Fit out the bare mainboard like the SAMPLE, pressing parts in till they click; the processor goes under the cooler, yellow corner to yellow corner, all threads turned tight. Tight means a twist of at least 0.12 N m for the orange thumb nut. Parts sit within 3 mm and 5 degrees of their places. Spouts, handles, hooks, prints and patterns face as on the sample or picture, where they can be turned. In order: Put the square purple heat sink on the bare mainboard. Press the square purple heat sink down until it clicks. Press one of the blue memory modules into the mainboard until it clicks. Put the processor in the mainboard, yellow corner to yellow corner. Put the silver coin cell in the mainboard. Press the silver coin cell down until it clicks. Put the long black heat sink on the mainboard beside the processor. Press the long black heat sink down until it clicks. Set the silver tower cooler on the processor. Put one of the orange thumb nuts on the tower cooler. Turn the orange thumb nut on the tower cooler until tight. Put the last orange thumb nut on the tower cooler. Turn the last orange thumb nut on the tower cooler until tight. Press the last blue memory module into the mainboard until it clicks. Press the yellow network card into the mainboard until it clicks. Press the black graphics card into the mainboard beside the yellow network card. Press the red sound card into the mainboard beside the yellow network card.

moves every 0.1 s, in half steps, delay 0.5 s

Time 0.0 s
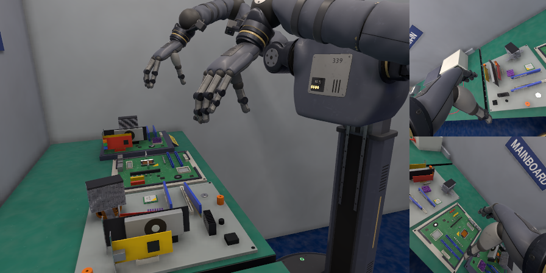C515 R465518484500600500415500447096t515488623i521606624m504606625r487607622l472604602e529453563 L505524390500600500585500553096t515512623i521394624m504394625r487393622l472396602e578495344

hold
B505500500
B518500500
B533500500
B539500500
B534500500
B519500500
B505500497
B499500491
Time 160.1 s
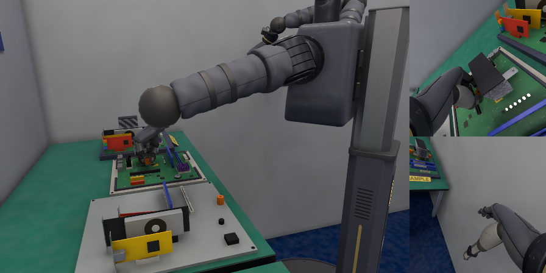C515 R558518601500600500420500561096t515488623i521606624m504606625r487607622l472604602e654453570 L445581477500600500599500517003t512465624i517439626m506455570r490459563l478459556e472522401

Lt494501499i505501499
L502498500t499504500i501498500
Lt505506500i495495500
L500498500t511507500i489494500
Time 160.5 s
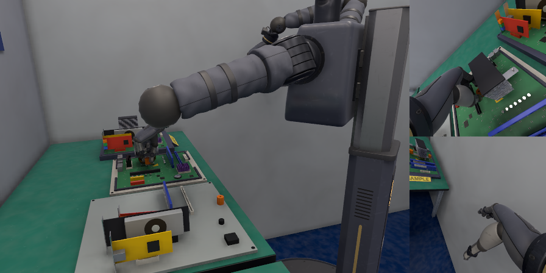C515 R558518600500600500420500561096t515488623i521606624m504606625r487607622l472604602e654453570 L445581477500600500599500517000t509463625i523440627m506455570r490459563l478459556e472522401

Lt512505500i488496500
Lt508499499i493502499
Lt504490498i499511498
Lt502481495i503519495
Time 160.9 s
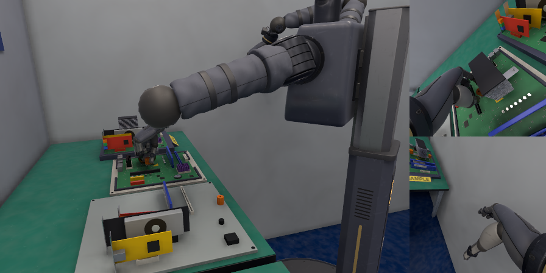C515 R557518600500600500420500561096t515488623i521606624m504606625r487607622l472604602e654453570 L445581477500600500599500517002t503465624i528440626m506455570r490459563l478459556e472522401

Lt501480495i503520494
Lt497482494i503520493
Lt497481494
Li503521492
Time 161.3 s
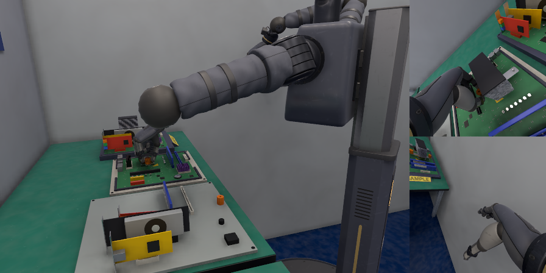C515 R557518600500600500420500561096t515488623i521606624m504606625r487607622l472604602e654453570 L445581477500600500599500517007t516468624i515437626m506455570r490459563l478459556e472522400

Lt501480493i503521492
Lt502479493
Lt503479494i502521492
Lt504479495i500521492
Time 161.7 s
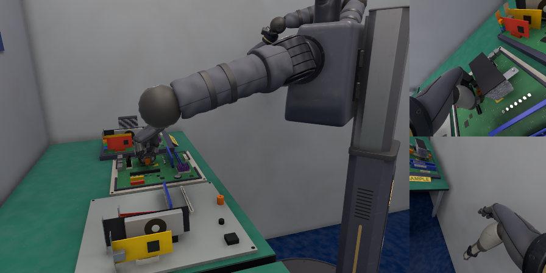C515 R558518600500600500420500561096t515488623i521606624m504606625r487607622l472604602e654453570 L445581477500600500599500517003t514465624i517439626m506455570r490459563l478459556e472522400

Li499521492
Li497521492
Lt497501500i502501500
Lt495504501i503499500
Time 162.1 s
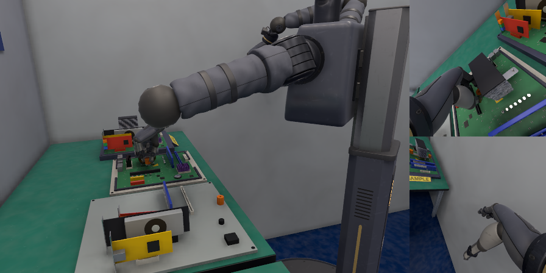C515 R557518600500600500420500561096t515488623i521606624m504606625r487607622l472604602e654453570 L445581477500600500599500517001t509464624i521440626m506455570r490459563l478459556e472522401

Lt497505500i502498499
Lt502506500i497496500
Lt509507500i491494500
Lt513506500i488495500
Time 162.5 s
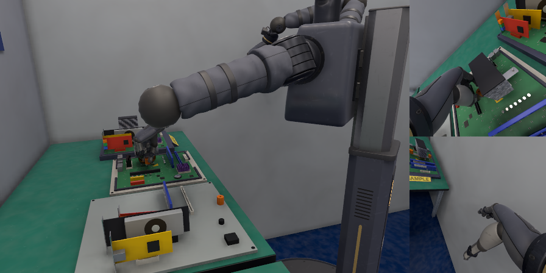C515 R558518601500600500420500561096t515488623i521606624m504606625r487607622l472604602e654453570 L445581477500600500599500517000t506460624i526442626m506455570r490459563l478459556e472522401

Lt511502500i491499500
Lt506494498i497507498
Lt502484496i501516496
Lt501480494i503521494
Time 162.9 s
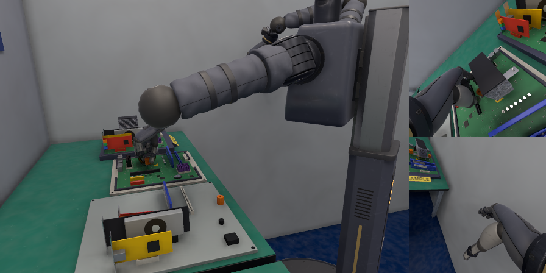C515 R557518600500600500420500561096t515488623i521606624m504606625r487607622l472604602e654453570 L445581477500600500599500517004t504466624i526438626m506455570r490459563l478459556e472522400

Lt497482494i503521493
Lt497482494
Lt498481494
Lt499480493i504521492
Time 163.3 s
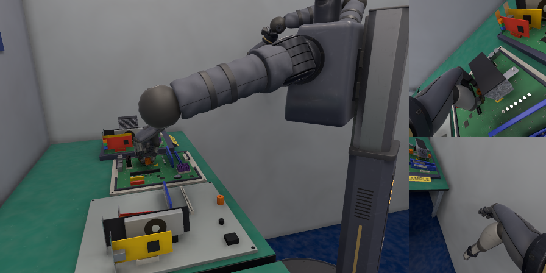C515 R557518600500600500420500561096t515488623i521606624m504606625r487607622l472604602e654453570 L445581477500600500599500517006t516467624i516437626m506455570r490459563l478459556e472522400

Lt500479493
Lt502479494
Li503521493
Lt505479495i503521493
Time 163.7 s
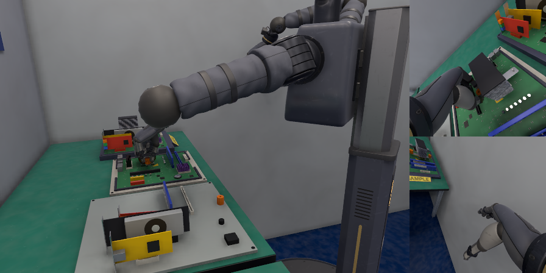C515 R557518601500600500420500561096t515488623i521606624m504606625r487607622l472604602e654453570 L445581477500600500599500517004t513466624i515439626m506455570r490459563l478459556e472522401

hold
Lt496499500i504504499
Lt495503500i505501499
Lt496504500i504500499
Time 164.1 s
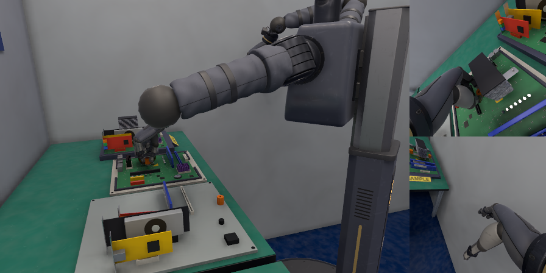C515 R557518601500600500420500561096t515488623i521606624m504606625r487607622l472604602e654453570 L445581477500600500599500517001t509464624i518439626m506455570r490459563l478459556e472522401

Lt500506500i500498499
Lt506507500i493495500
Lt512506500i489494500
Lt512504500i489496500
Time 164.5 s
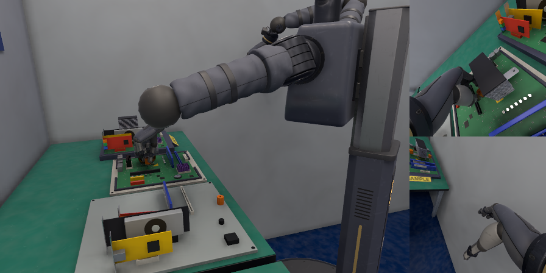C515 R557518600500600500420500561096t515488623i521606624m504606625r487607622l472604602e654453570 L445581477499600500599500517000t504461624i525441627m506455570r490459563l478459556e472522400

Lt508497499i494503499
Lt503488497i499513497
Lt502481495i503520495
Lt497481495i504521494
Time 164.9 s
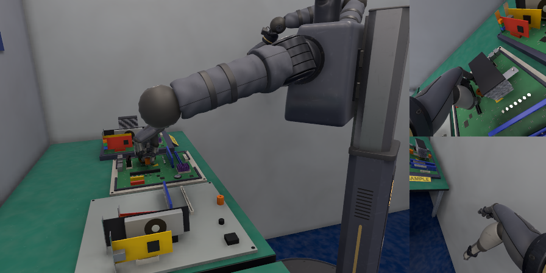C515 R557518600500600500420500561096t515488623i521606624m504606625r487607622l472604602e654453570 L445581477500600500599500517007t506468624i523437626m506455570r490459563l478459556e472522400

Lt497482494
Lt498481494i502520493
Lt501481494i502520492
Lt503481494i503520492
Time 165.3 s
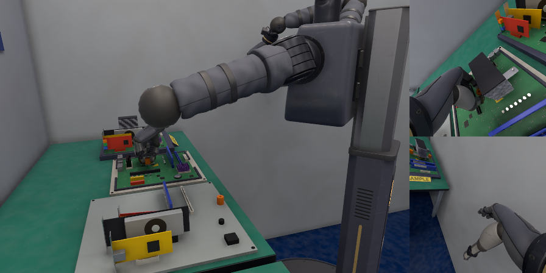C515 R557518600500600500420500561096t515488623i521606624m504606625r487607622l472604602e654453570 L445581477500600500599500517005t516466624i515438625m506455570r490459563l478459556e472522400

Lt504480494
Lt506480494i501521492
Lt507481495
Lt508482496
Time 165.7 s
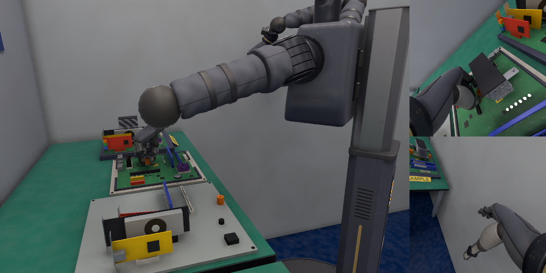C515 R557518601500600500420500561096t515488623i521606624m504606625r487607622l472604602e654453570 L445581477500600500599500517002t509464624i516440626m506455570r490459563l478459556e472522400

Lt499501501i502503500
Lt497504501i504501500
Lt497505501i505500500
Lt499505500i501499499
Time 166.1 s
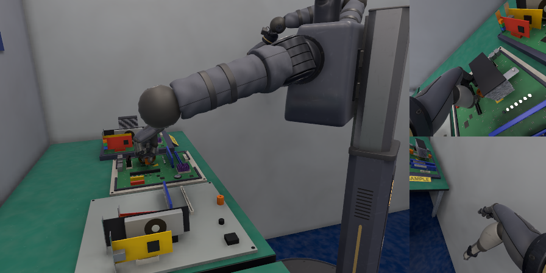C515 R557518600500600500420500561096t515488623i521606624m504606625r487607622l472604602e654453570 L445581477499600500599500517000t506460623i523441626m506455570r490459563l478459556e472522400

Lt504507500i496496499
Lt510507500i490494499
Lt512506500i488495500
Lt510501500i492500500
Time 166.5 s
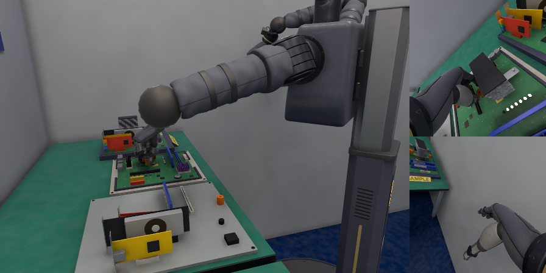C515 R557518600500600500420500561096t515488623i521606624m504606625r487607622l472604602e654453570 L445581477499600500599500517000t503461624i527441627m506455570r490459563l478459556e472522400

Lt505492498i498509498
Lt502482496i502518496
Lt501479494i503521494
Lt497481494
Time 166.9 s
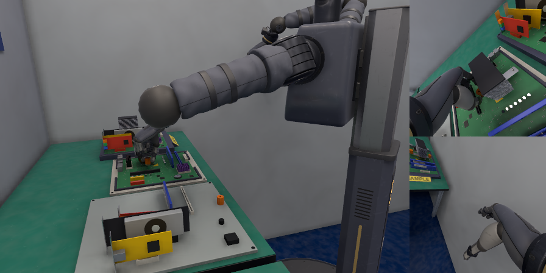C515 R558518600500600500420500561096t515488623i521606624m504606625r487607622l472604602e654453570 L445581477500600500599500517008t509469624i521436626m506455570r490459563l478459556e472522401

Li503520493
Lt498481493
Lt501480493i504521492
hold
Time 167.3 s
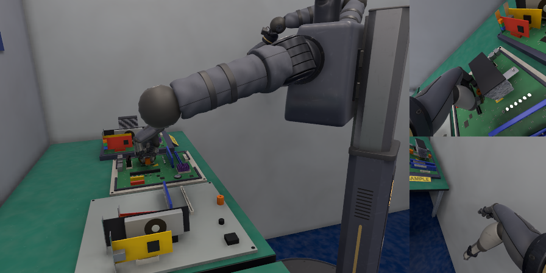C515 R557518600500600500420500561096t515488623i521606624m504606625r487607622l472604602e654453570 L445581477500600500599500517004t516466624i516439626m506455570r490459563l478459556e472522400

Lt503479494
hold
Lt506480496i501521493
hold
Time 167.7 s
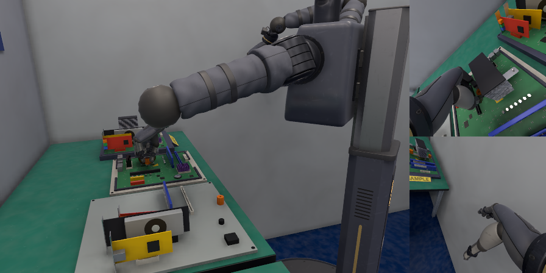C515 R557518601500600500420500561096t515488623i521606624m504606625r487607622l472604602e654453570 L445581477500600500599500517002t511465624i516439626m506455570r490459563l478459556e472522400

Lt497501501i504503500
Lt496506501i503499500
Li502498499
Lt502507500i498496499
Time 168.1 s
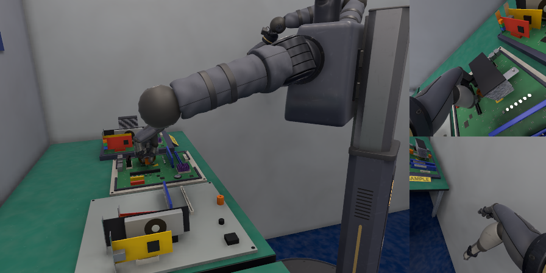C515 R557518600500600500420500561096t515488623i521606624m504606625r487607622l472604602e654453570 L445581477499600500599500517000t507461624i520440626m506455570r490459563l478459556e472522400

Lt508507500i492494500
Lt512507500i488494500
Lt511503500i490498500
Lt507496499i496505499
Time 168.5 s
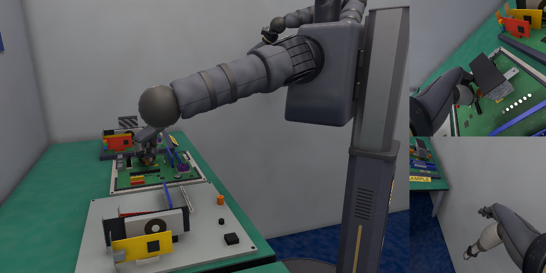C515 R557518600500600500420500561096t515488623i521606624m504606625r487607622l472604602e654453570 L445581477500600500599500517000t502462624i528441627m506455570r490459563l478459556e472522400

Lt503486496i501515496
Lt502480494i503521494
Lt497481494i503520493
Li503520493
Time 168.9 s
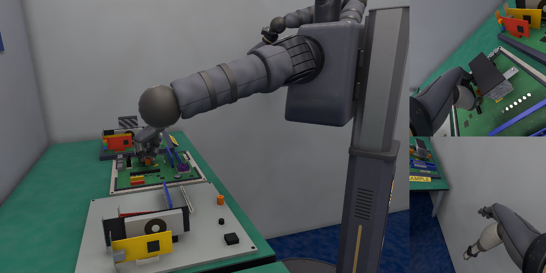C515 R557518600500600500420500561096t515488623i521606624m504606625r487607622l472604602e654453570 L445581477500600500599500517010t512470625i518435626m506455570r490459563l478459556e472522401

Lt497481494
Lt500480493i504521492
Lt501479493
Lt503479494
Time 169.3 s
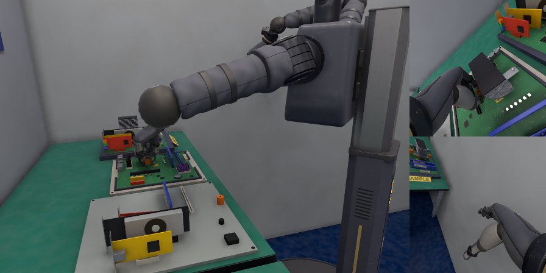C515 R557518600500600500420500561096t515488623i521606624m504606625r487607622l472604602e654453570 L445581477500600500599500517004t516466624i516439626m506455570r490459563l478459556e472522401

Lt505479494i499521492
Lt506480495
Lt507480495
Lt497499500i502503499
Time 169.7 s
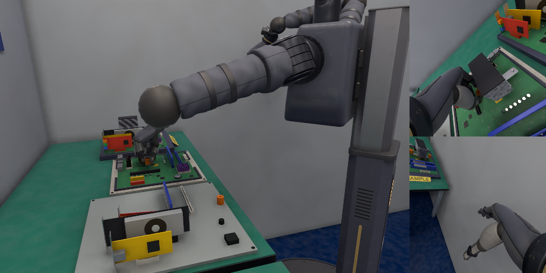C515 R557518601500600500420500561096t515488623i521606624m504606625r487607622l472604602e654453570 L445581477500600500599500517002t510465624i520440626m506455570r490459563l478459556e472522401

Lt495501500i504501500
Lt495502500i505500500
Lt499504500i501498500
Lt506506500i495495500
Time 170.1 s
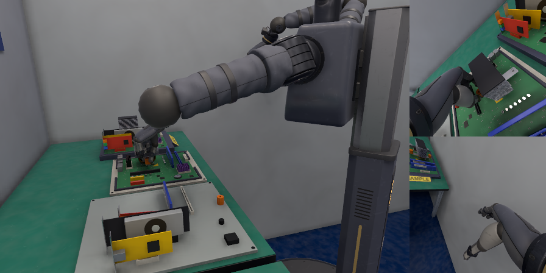C515 R557518601500600500420500561096t515488623i521606624m504606625r487607622l472604602e654453570 L445581477500600500599500517000t507462624i523441626m506455570r490459563l478459556e472522401

Lt511507500i489494500
L500500502t512505500i488496500
Lt509499499i493501499
Lt505490497i499511497
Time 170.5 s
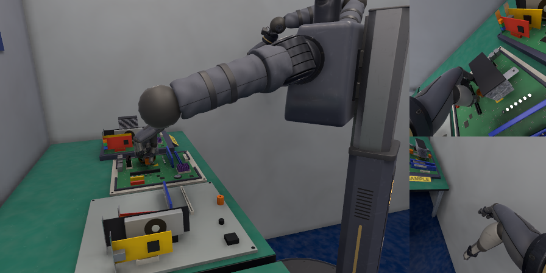C515 R557518600500600500420500561096t515488623i521606624m504606625r487607622l472604602e654453570 L445581477500600500599500517000t502463624i528441626m506455570r490459563l478459556e472522400

Lt502482495i503519495
Lt501480495i503521494
Lt497482495
L500500498t497481494i503520493
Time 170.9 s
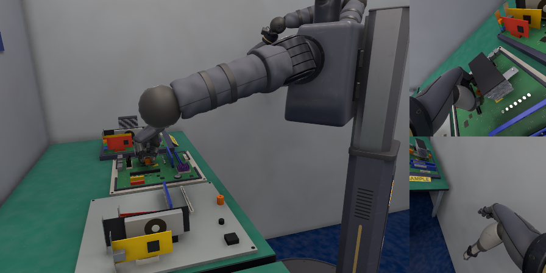C515 R557518600500600500420500561096t515488623i521606624m504606625r487607622l472604602e654453570 L445581477500600500599500517010t514470624i516435626m506455570r490459563l478459556e472522401

Li504521492
Lt499480493
Lt501479493
Lt503479494i500521492
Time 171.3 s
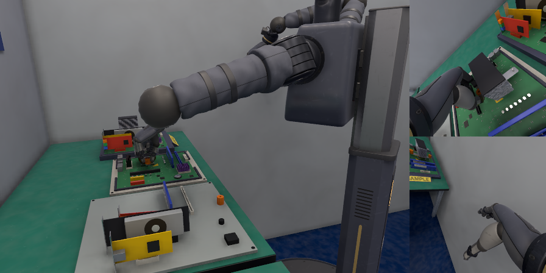C515 R557518600500600500420500561096t515488623i521606624m504606625r487607622l472604602e654453570 L445581477500600500599500517003t516466624i516439626m506455570r490459563l478459556e472522401

Lt504479494
Lt505479495i498521492
Li496521492
Lt496500500i503501499
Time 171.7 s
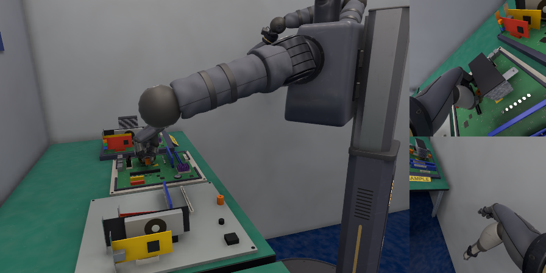C515 R557518601500600500420500561096t515488623i521606624m504606625r487607622l472604602e654453570 L445581477500600500599500517002t510464624i520440626m506455570r490459563l478459556e472522401

Lt494502499i505500499
L500502498t496503499i503498499
Lt502506500i497496500
Lt509507500i491494500
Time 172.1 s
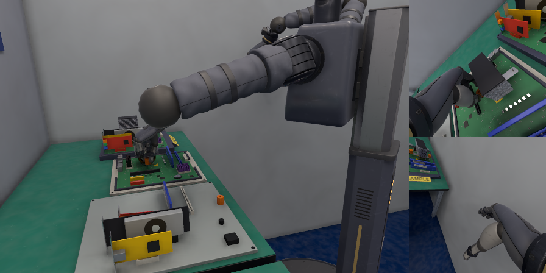C515 R558518601500600500420500561096t515488623i521606624m504606625r487607622l472604602e654453570 L445581477500600500599500517000t507462625i524441627m506455570r490459563l478459556e472522401

Lt513506500i488495500
L500500502t510502500i491499500
Lt506494499i497507499
Lt502484496i501517496
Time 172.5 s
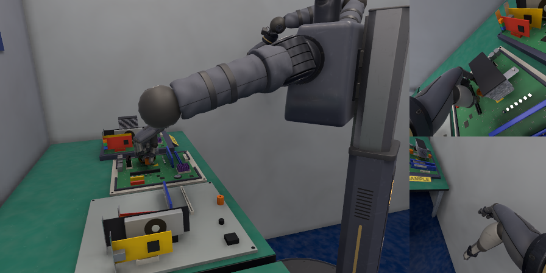C515 R557518600500600500420500561096t515488623i521606624m504606625r487607622l472604602e654453570 L445581477500600500599500517001t502464624i528440626m506455570r490459563l478459556e472522400

Lt501480494i503521494
Lt497482494i503520493
Lt498482494i504520493
L500500498t498481494
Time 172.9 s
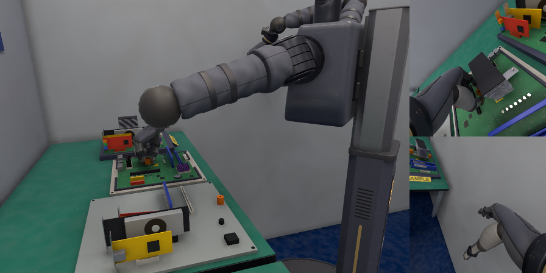C515 R557518600500600500420500561096t515488623i521606624m504606625r487607622l472604602e654453570 L445581477500600500599500517009t515469624i515435626m506455570r490459563l478459556e472522401

Lt499480494i504521492
Lt501479494
Lt502479494
Lt503479494i500521492
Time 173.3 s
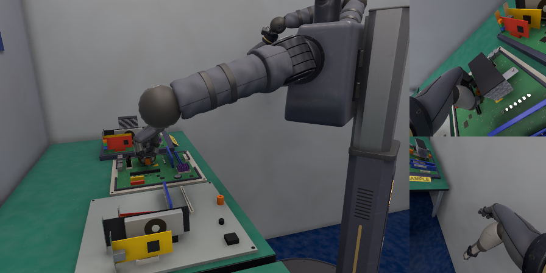C515 R557518601500600500420500561096t515488623i521606624m504606625r487607622l472604602e654453570 L445581477500600500599500517003t514466624i515439626m506455570r490459563l478459556e472522401

L500500498t504478494
hold
Lt495498499i506504499
Lt493500499i508502499
